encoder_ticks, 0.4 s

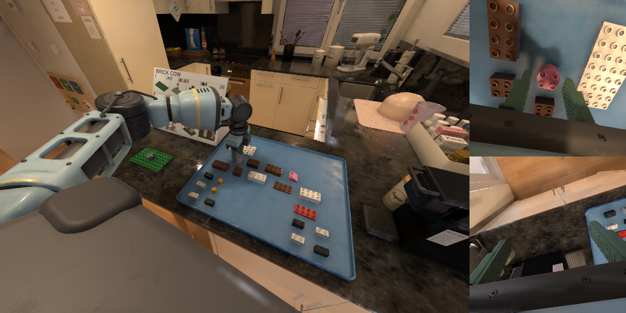R joints 4 118 45 135 128 -89 59, 289 -286 1168, 0 0 -100, 0 100 0, 110. L joints 110 39 -99 81 92 -82 -46, 569 264 947, 0 0 -100, 100 5 0, 44. Torso joints 462. Base. Head 30 43. Camera 150 41 1385, 64 36 -68, 49 -87 0
2097,3388,2559,3580,3503,1036,2718,110,3296,2497,926,2964,3090,1117,1525,44,462,0,0,2048,2385,2537

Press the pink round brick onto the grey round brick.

2098,3388,2560,3580,3504,1035,2718,110,3296,2493,903,2960,3094,1140,1524,21,462,0,0,2048,2385,2537
